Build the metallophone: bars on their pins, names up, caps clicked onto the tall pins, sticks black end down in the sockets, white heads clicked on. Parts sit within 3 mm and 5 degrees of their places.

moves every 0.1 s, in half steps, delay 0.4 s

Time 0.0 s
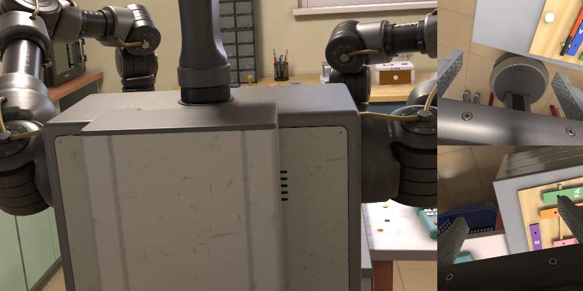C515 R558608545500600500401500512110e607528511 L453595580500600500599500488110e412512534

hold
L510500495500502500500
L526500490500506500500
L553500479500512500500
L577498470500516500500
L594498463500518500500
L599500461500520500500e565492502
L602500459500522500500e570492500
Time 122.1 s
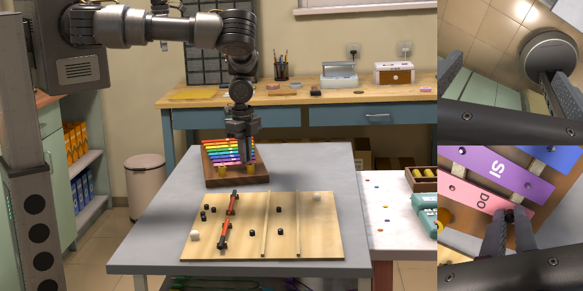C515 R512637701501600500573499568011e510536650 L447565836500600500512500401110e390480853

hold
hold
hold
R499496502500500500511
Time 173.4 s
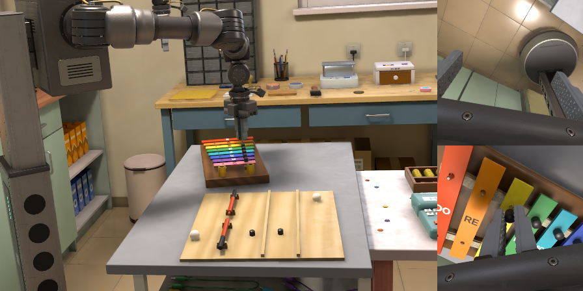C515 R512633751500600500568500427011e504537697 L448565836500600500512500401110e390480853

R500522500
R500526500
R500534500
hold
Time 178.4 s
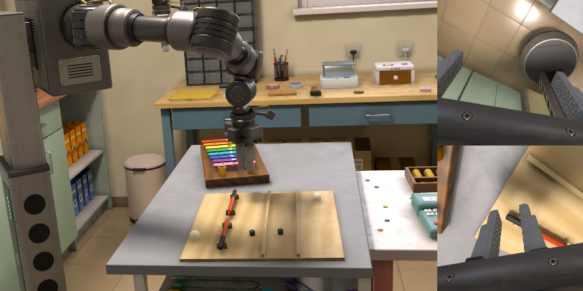C515 R510631657500600500561500421023e494531606 L448565836500600500512500401110e390480853

R500506382498504499500
R500506384500504500500
R499506386500504500500
R498508390
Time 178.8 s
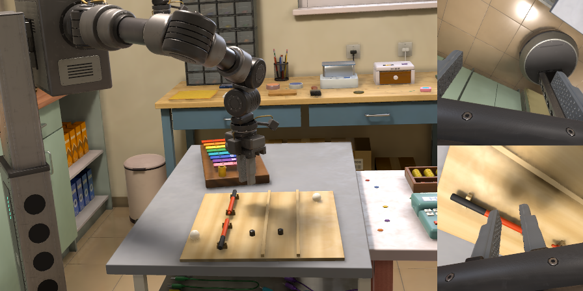C515 R510632633500600501559500419023e480531591 L448565836500600500512500401110e390480853

R499512399498504499500
R499518407
R500524430
R500528456
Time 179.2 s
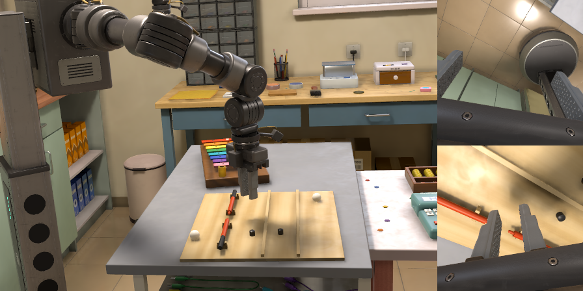C515 R510633610500600501557500418023e467530581 L448565836500600500512500401110e390480853

R500520481
hold
hold
hold
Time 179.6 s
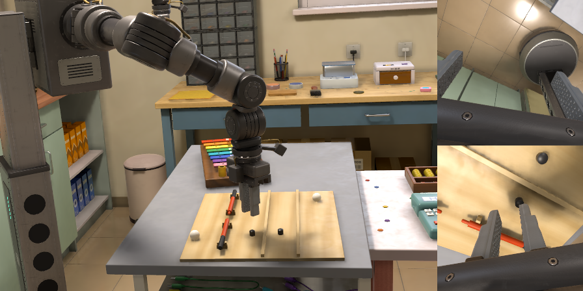C515 R509637591500600500555500417023e462531578 L448564836500600500512500401110e390480853

hold
hold
hold
hold
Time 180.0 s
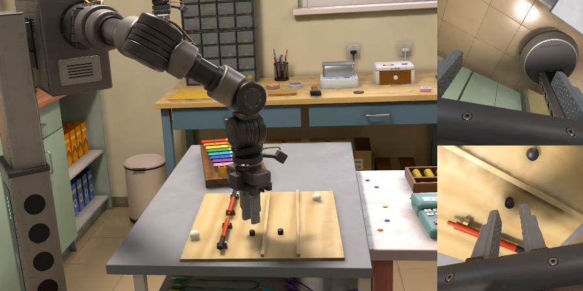C515 R509639589500600500555500417023e463531578 L448565836500600500512500401110e390480853

R501512503500502500500
R501524503
R499532502
R500532500
R500530500
R498524499
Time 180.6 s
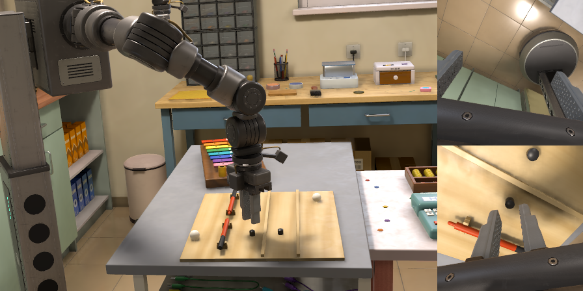C515 R509641590500600500555500416023e464531579 L448564836500600500512500401110e390480853

R498514499
hold
R500500500
R500498500500500500476
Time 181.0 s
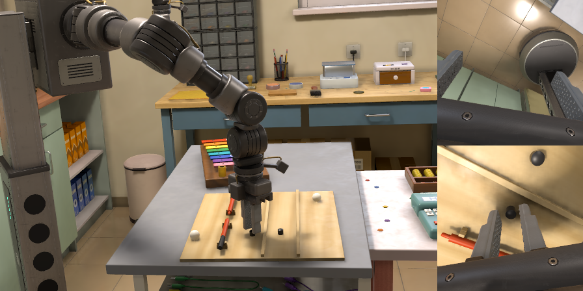C515 R510646590500600500555500416023e467533581 L448565836500600500512500401110e390480853

hold
R500500500
hold
hold
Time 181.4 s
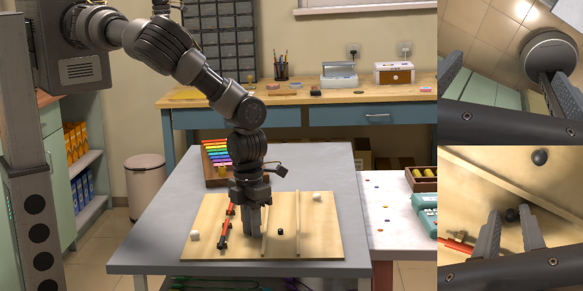C515 R509648590500600500555500416023e467533582 L448565836500600500512500401110e390480853

hold
R499480502
R501460509
R500446538
R499448573
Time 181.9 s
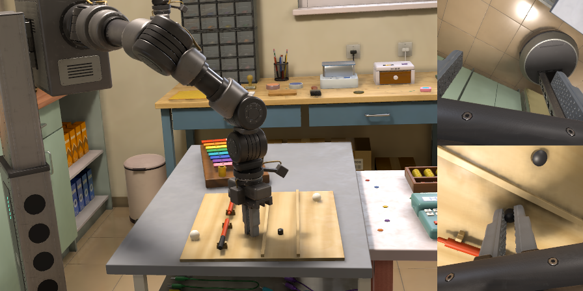C515 R509648590500600500555500416011e467533582 L448565836500600500512500401110e390480853

R499458599
R501472614
R501482618
R501488618
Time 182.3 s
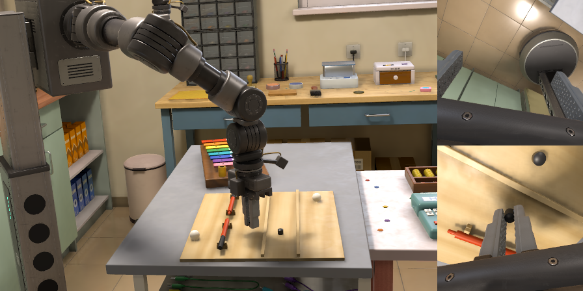C515 R510642592500600500554500416011e465531580 L448564836500600500512500401110e390480853

R501488620e564502548
R501490620e566500555
R501488620e568500562
R500492622e568504568
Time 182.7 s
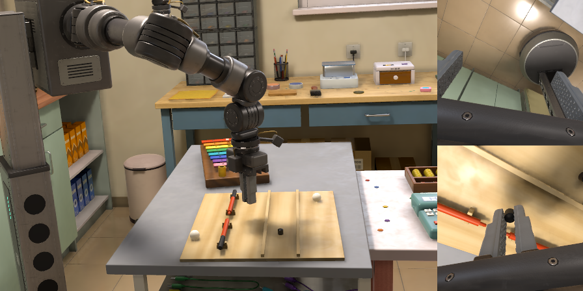C515 R510635613500600499555499416011e470531583 L448565836500600500512500401110e390480853

R501492620e571500580
R501490620e566502582
R501488620e563506592
R499490620e558504594
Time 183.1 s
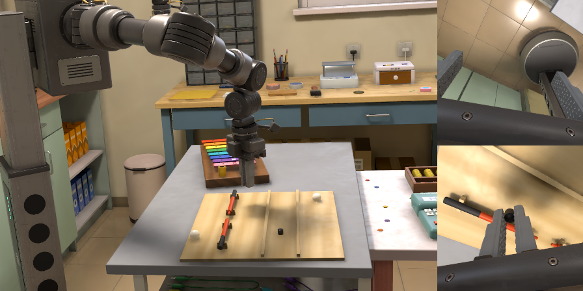C515 R510633640500600500555500416011e486532597 L448565836500600500512500401110e390480853

R501490620e554502604
R501490620e548498604
R500490622
R500490622
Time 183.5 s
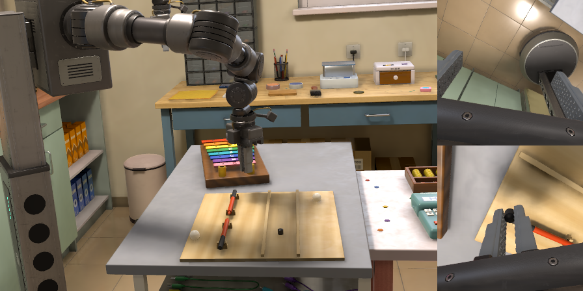C515 R510631661500600500555500416011e496533610 L448564836500600500512500401110e390480853

R500488622
R501490620
R501490620
R500490618
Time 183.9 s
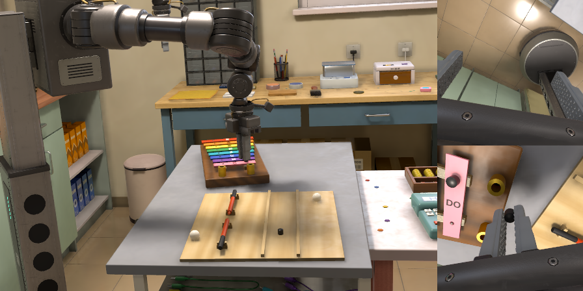C515 R511629688500600500555500416011e508533637 L448565836500600500512500401110e390480853

R501490620
R501490620e491488617
R500490618501500498500e484474619
R500490616e478476619
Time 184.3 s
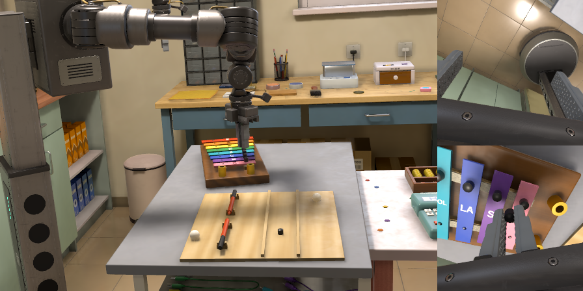C515 R511627709500600499555500416011e511534654 L448565836500600500512500401110e390480853

R500496611
R501502606
R501516593
R501528576
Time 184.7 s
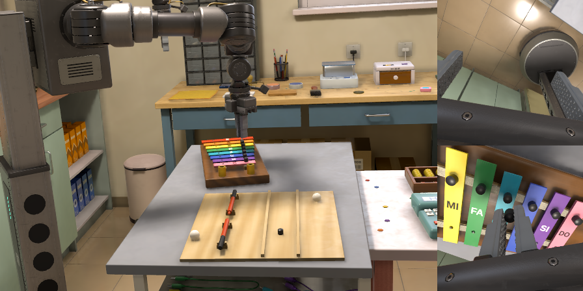C515 R511625736500600499555500416011e508530684 L448565836500600500512500401110e390480853

R500538551
R500538525
R502526507
hold
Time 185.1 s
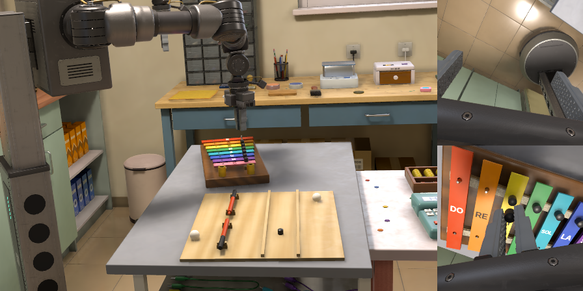C515 R512627756500600499555499416011e501533703 L448565836500600500512500401110e390480853

hold
R498500499
hold
hold
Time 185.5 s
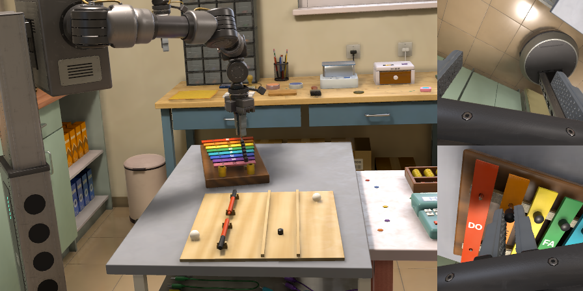C515 R512633761500600500555500416011e498537708 L448565836500600500512500401110e390480853

R500502500
R501506498
R501512498
R501516498
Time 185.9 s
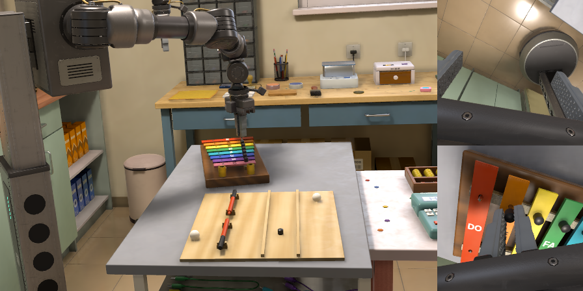C515 R512633761500600500555500416011e498537708 L448565836500600500512500401110e390480853

R498520499
R500520500
R500522500
R500524500
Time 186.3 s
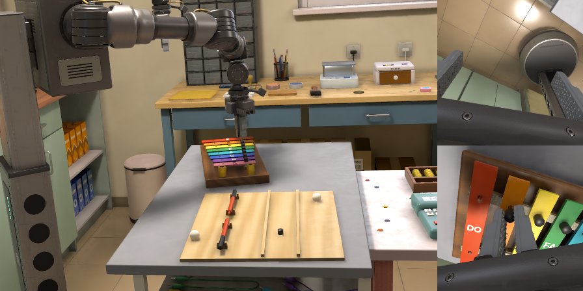C515 R512634761500600500555500416011e498538708 L448565836500600500512500401110e390480853

R500530500
R500536500
R500538500
hold
